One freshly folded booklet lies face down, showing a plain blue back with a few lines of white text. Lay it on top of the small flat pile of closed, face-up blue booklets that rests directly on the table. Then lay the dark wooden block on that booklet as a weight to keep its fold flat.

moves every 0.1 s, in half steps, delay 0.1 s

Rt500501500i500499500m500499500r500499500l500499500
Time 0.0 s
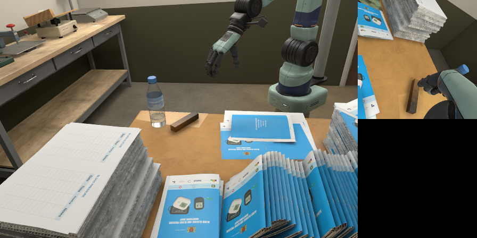C531 R539590484500600500415500447096t515488623i521606624m504606625r487607622l472604602e637504547

R501508501501512493500t500512501i500488501m500488500r500488500l500491505
R504524501500530482500t500511501i500487501l500492504
R504536501501544472500t500514501i500487501m500488500r500489500
R506544502501552466500t500513500i500488500m500488500r500488500l501489503
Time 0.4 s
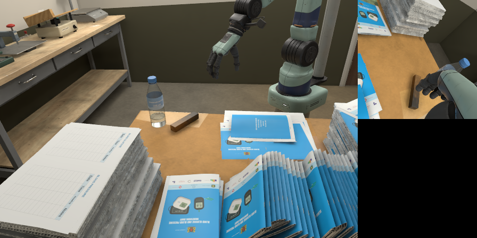C531 R540593484508600500409508459078t515500624i521592626m504594625r487595622l472594607e634503546

R506544502502554464500t500512500i500489500m500488500r500488500l500487502
R506544505503556463500t500512500i500490500m500488500r500488500l500488501
R506544505503556463500t500511500i500490500m500488500r500489500l500492499
R506544505502556464500i500496500m500498500r500494500l500498499
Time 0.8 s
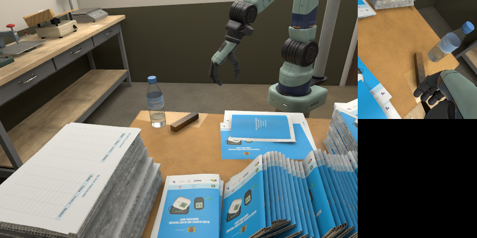C531 R541600485529596494405528490049t515515625i521578626m504579625r488580622l473579609e626504541

R507546504502556464500t500502500i500496500m500495500r500495500l500498500
R509546505502554464500t500502499i500496499
R509546505502554464500t501514497i500489498m500493499
R509546508502554464500t500501500i500499500m500499500
